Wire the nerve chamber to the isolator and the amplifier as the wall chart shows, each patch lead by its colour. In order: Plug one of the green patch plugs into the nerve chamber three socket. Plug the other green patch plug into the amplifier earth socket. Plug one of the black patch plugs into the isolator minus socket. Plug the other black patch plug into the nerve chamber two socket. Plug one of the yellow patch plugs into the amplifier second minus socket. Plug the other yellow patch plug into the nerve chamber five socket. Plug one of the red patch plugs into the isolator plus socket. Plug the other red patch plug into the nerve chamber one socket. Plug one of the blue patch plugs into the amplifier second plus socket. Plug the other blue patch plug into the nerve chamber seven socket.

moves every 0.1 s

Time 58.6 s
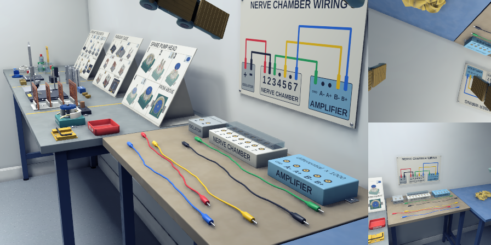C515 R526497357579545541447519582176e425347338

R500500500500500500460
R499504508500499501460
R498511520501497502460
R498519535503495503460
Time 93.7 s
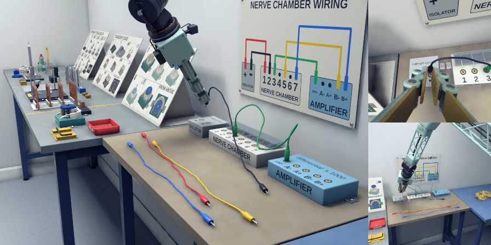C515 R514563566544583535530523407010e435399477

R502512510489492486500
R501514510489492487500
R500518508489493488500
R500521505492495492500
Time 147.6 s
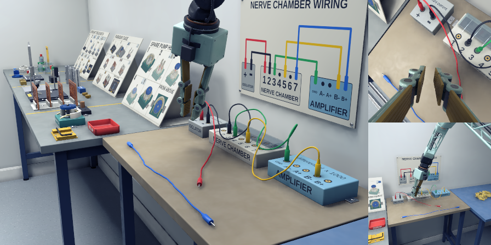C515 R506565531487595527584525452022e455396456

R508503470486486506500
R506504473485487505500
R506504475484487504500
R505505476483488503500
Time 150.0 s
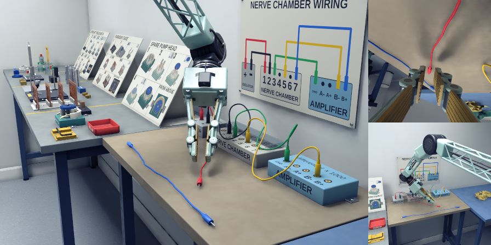C515 R511582492491566426599500488022e459451487

R498505481500499500500
R498508474
R497509473500499500500
R498512477
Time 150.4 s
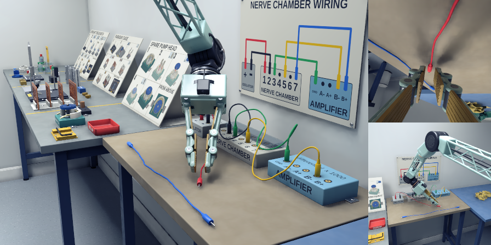C515 R510586482492566425599500490022e460446484

R498511485
R499510491
R500506495
R500503497
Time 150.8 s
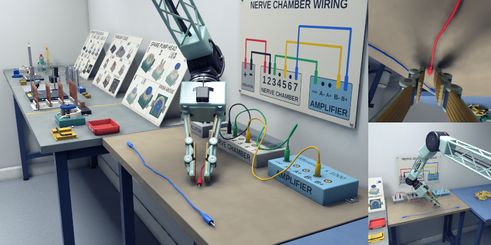C515 R510589478492566425599500490022e461446483

hold
R500500500500500500478
hold
hold
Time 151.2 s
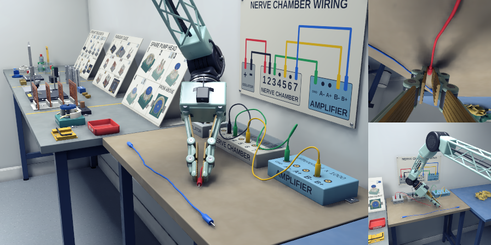C515 R510589478492566425599500490011e462446483

hold
hold
hold
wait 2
R501487503502500499500
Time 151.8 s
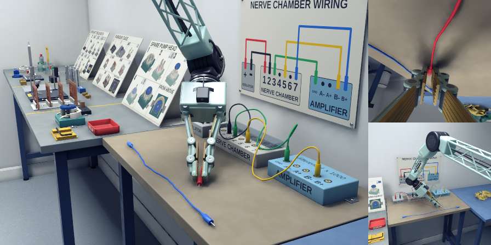C515 R510589478492566425599500490010e462446483

R502474506504500498500
R504465513510502497500
R506468517515505497500
R507472518518508498500
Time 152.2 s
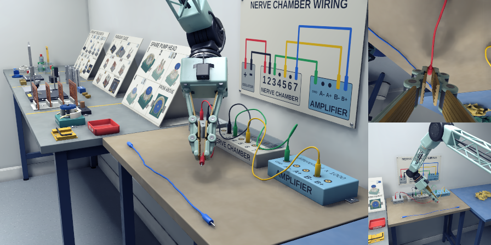C515 R512576484493577436599497486010e459431479

R507477516519508498500
R507480515519508498500
R506481514519509497500
R506481515519509497500
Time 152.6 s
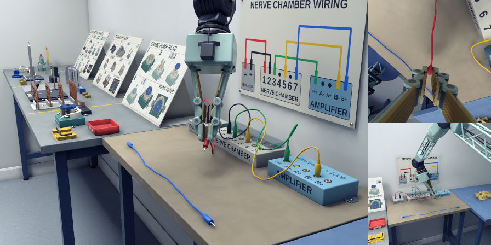C515 R514569489491589455597497476010e458413468

R506481515518509496500
R506481515518509496500
R506482516518510496500
R506483517518510496500
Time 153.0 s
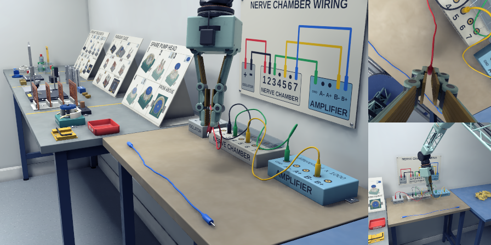C515 R517560496494598482592498461010e456399457

R506485519517510495500
R506489520517510495500
R506491522517511494500
R507495524517511494500
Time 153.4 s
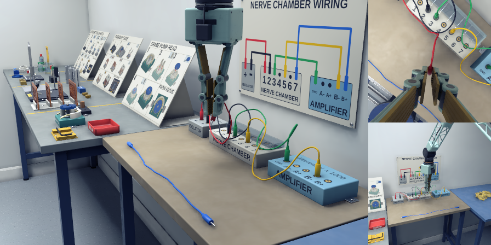C515 R519556505501600505585501448010e453389449

R506496526516511493500
R506499528515512493500
R505499529514512492500
R505499531514512491500
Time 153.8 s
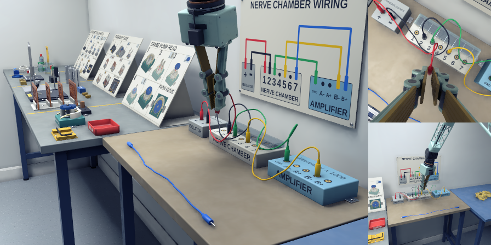C515 R522555516514596523576505435010e450385448

R504500532513512490500
R504501534512513490500
R504501536511513489500
R504502536510512488500
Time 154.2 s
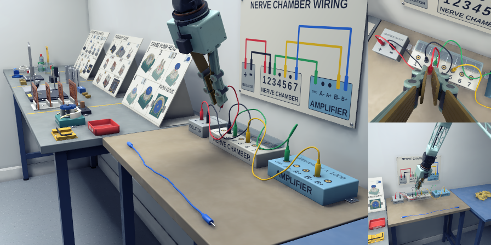C515 R524555530532589533563506423010e446385453

R503502537509512487500
R502507538508513487500
R502515538506513486500
R501529530504512487500
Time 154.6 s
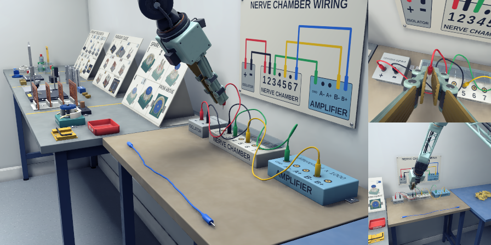C515 R525559545552578534550505413010e440391466

R499542519501510491500
R499541509500506495500
R499532504
R499517501
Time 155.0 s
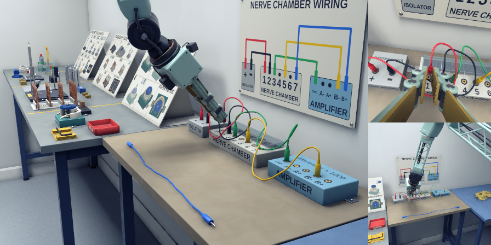C515 R525573548560575530543501410010e440405478

hold
hold
hold
R500504500
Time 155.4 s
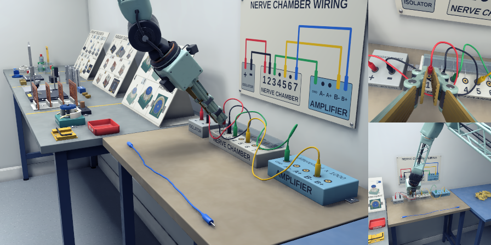C515 R525574548559575530543502410010e441406479

R500506500
R500507500
R500506500
R500507500
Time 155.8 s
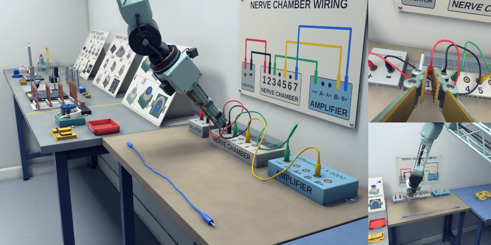C515 R525576548559575530544502410010e441408480

R500509500
R500511500
R500513500
R500514500
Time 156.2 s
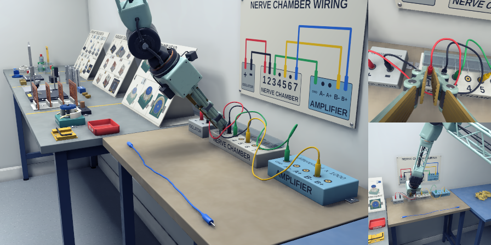C515 R525578548560574531543502410010e442410481

R501516500
hold
hold
R500507500
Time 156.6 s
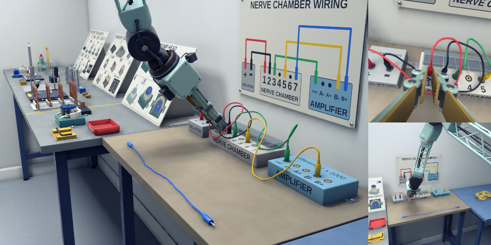C515 R525579548560574530543502410010e442411481

R500503500
R500501500
R500500500
hold
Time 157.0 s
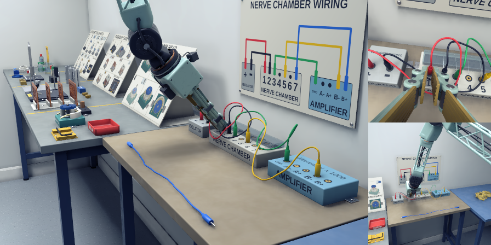C515 R525579548559574531544502410010e442410480

hold
hold
R499500500501500500512
R500500500501499500500
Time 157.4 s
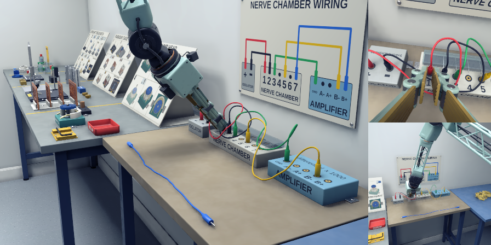C515 R525578548559575530543502410017e442410481

hold
hold
R500501499
hold
hold
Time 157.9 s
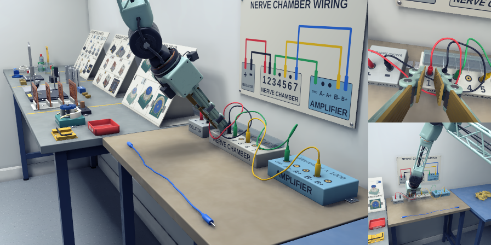C515 R525578548559575530544502410022e442410480

hold
R492490496
R484478491499499500500
R476466482498496502500
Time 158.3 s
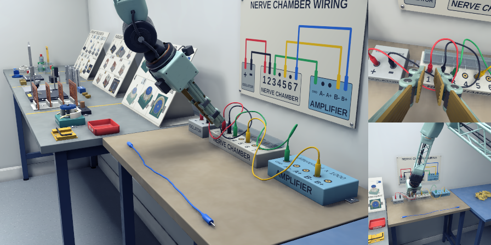C515 R522574546559575530544502410022e440406479

R475465473496492505500
R479472464494489507500
R484481458492486509500
R491494456490484511500
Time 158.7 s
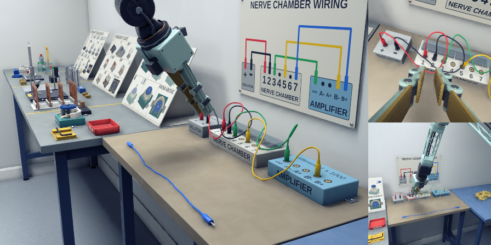C515 R513562531547582533559499419022e437389466

R496499455489484511500
R498502459489486509500
R498503463490488508500
R498503465490489507500
